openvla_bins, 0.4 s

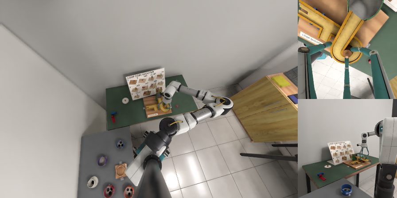R 171 78 1044, 3 47 88, 97 -23 9, 58, tips 0 -65 199, 18 8 200, -20 9 200. Base. Head -48 64. Camera 1048, 0 -43 -90

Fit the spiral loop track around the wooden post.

128 128 128 128 128 128 113 128 121 128 132 135 128 120 133 129 128 128 128 128 128
